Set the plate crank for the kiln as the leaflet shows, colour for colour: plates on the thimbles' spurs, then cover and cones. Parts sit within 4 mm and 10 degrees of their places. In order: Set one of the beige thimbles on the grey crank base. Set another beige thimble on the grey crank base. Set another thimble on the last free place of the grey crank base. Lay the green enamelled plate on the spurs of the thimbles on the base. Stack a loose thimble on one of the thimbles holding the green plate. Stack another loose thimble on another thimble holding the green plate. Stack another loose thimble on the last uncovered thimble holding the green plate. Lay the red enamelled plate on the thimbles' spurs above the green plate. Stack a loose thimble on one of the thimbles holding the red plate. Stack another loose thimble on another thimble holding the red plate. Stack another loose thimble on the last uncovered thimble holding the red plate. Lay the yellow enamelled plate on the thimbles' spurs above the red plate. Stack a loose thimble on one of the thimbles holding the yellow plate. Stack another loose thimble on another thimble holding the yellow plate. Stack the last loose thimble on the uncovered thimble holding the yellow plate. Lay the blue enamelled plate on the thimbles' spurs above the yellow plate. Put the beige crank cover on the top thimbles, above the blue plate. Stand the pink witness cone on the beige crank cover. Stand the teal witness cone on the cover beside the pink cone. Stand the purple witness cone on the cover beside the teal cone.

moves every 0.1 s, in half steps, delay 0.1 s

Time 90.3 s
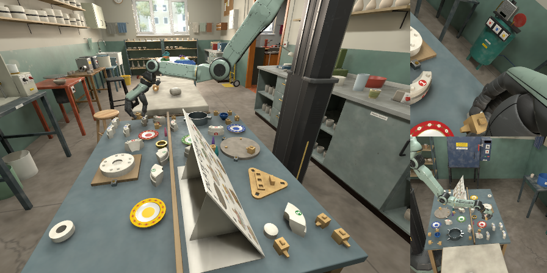C529 R408594486501600499409501458023t520535648i531578650m508577649r487551567e517536487

R499500497t502516496i498492498r500501500 B499500481
B500500491
R500498496
hold
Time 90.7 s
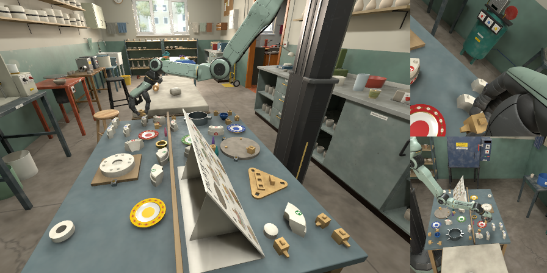C529 R409594495501600499407501463023t520536648i530578650m508577649r487552567e518536492

R500500500
hold
hold
hold
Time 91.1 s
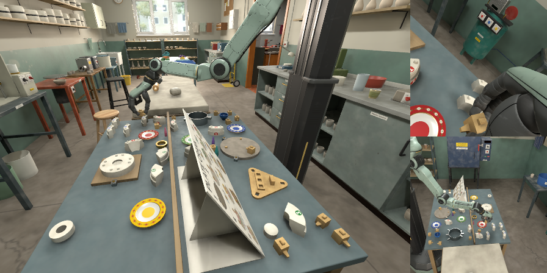C529 R409593495501600499407501462023t520536648i530578650m508577649r487552567e518536492

hold
R500494500
R500480500e500482500
R500464500e500464500
R500454500e500456500
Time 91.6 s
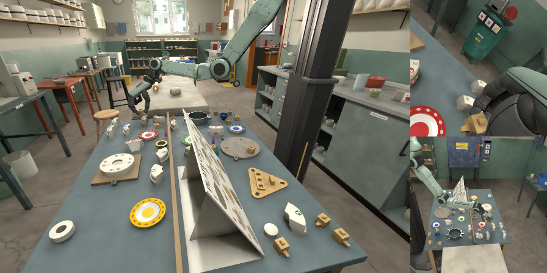C529 R409592495501600499407501463023t520536648i530578650m508577649r487552567e518535492

R503454499e500458500
R500458500e500458500
R500472500e500462500
R500488500
